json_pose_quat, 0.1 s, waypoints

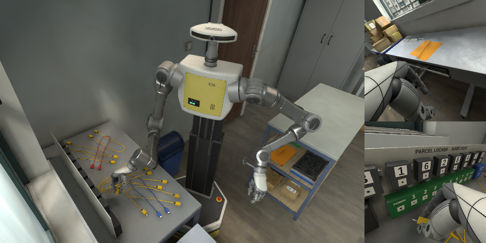R 536 -309 86, 49 12 -86, 23 -97 0, 4, tips 16 36 134, 17 63 136, 7 49 68, -11 47 60. L 303 373 119, 9 -15 -98, -87 -50 0, 17, tips 15 -27 134, 16 -74 136, 7 -47 80, -11 -43 72. Base. Camera 1110 258 1146, -75 -28 -61, -38 92 4
{"right": {"position": [0.536, -0.309, 0.086], "rotation": [0.030, -0.958, -0.114, -0.260], "gripper": 0.004, "thumb": [0.016, 0.036, 0.134], "index": [0.017, 0.063, 0.136], "middle": [0.007, 0.049, 0.068], "ring": [-0.011, 0.047, 0.060]}, "left": {"position": [0.303, 0.373, 0.119], "rotation": [0.043, 0.862, -0.499, 0.077], "gripper": 0.017, "thumb": [0.015, -0.027, 0.134], "index": [0.016, -0.074, 0.136], "middle": [0.007, -0.047, 0.080], "ring": [-0.011, -0.043, 0.072]}, "base": [0.000, 0.000, 0.000]}

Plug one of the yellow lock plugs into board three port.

{"right": {"position": [0.528, -0.334, 0.088], "rotation": [0.007, -0.965, -0.030, -0.261], "gripper": 0.000, "thumb": [0.020, 0.070, 0.119], "index": [0.024, 0.030, 0.119]}, "left": {"rotation": [0.043, 0.862, -0.499, 0.073], "index": [0.017, -0.075, 0.136], "middle": [0.006, -0.047, 0.080], "ring": [-0.011, -0.043, 0.071]}, "base": [0.001, 0.000, 0.001]}
